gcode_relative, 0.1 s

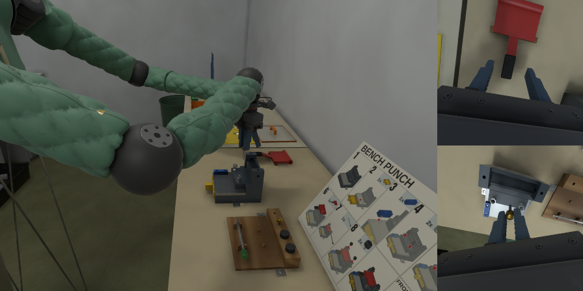R 765 240 962, 0 0 -100, 57 -82 0, 15. L 835 502 869, 37 5 -93, 12 -99 0, 57. Base. Camera 700 -637 1349, -2 91 -41, 100 4 3

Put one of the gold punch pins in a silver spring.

T1 G91 G1 X-5.9 Y9.4 Z-5.4 A-0.1 B-0.1 C1.0 S0.0
